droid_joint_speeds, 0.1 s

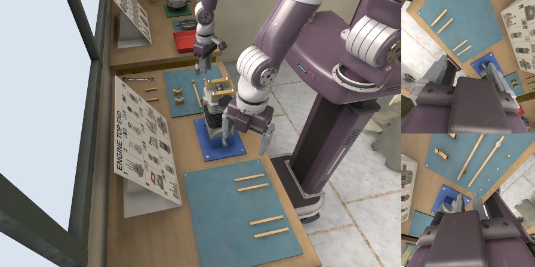R joints 5 31 29 106 2 14 40, 394 -214 186, -1 1 -100, -73 -69 0, 22. L joints 13 15 29 105 0 31 31, 398 268 282, 0 0 -100, 70 -72 0, 94. Torso joints 822. Base. Camera 587 657 787, -12 -65 -75, -98 21 -2

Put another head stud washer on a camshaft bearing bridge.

[0.49, 0.36, 0.12, -0.21, -0.01, -0.26, 0.20, 0.76, 0.00, 0.00, 0.00, 0.00, 0.00, 0.00, 0.00, 0.00, 0.000, 0.000, 0.000, 0.00]
